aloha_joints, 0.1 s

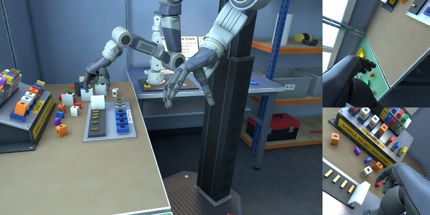R joints 3 -3 -7 115 -14 -77 21, 430 -212 902, 0 0 -100, 95 -30 0, 44, tips 15 6 124, 15 87 125, 6 44 74, -10 41 62, -22 40 58. L joints -81 30 116 142 0 -93 -77, 342 280 1003, 15 36 -92, -92 38 0, 96, tips 15 12 123, 21 -106 124, 4 -106 125, -13 -107 122, -28 -104 102. Torso joints 658. Base. Camera 727 728 1244, -50 -76 -40, -84 54 3
[-1.410, 0.527, 2.021, 2.471, 0.004, -1.622, -1.348, 1.00, 0.015, 0.012, 0.123, 0.021, -0.106, 0.124, 0.004, -0.106, 0.125, -0.013, -0.107, 0.122, -0.028, -0.104, 0.102, 0.050, -0.052, -0.123, 2.002, -0.238, -1.342, 0.362, 0.46, 0.015, 0.006, 0.124, 0.015, 0.087, 0.125, 0.006, 0.044, 0.074, -0.010, 0.041, 0.062, -0.022, 0.040, 0.058, 0.658, 0.000, 0.000, 0.000]

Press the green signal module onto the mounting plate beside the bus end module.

[-1.410, 0.528, 2.022, 2.472, 0.004, -1.622, -1.349, 1.00, 0.015, 0.012, 0.123, 0.021, -0.106, 0.124, 0.004, -0.106, 0.125, -0.013, -0.107, 0.122, -0.028, -0.104, 0.102, 0.129, -0.094, -0.033, 2.076, -0.138, -1.348, 0.208, 0.45, 0.015, 0.007, 0.124, 0.014, 0.087, 0.125, 0.006, 0.044, 0.073, -0.010, 0.040, 0.064, -0.021, 0.040, 0.059, 0.658, 0.000, 0.000, 0.000]
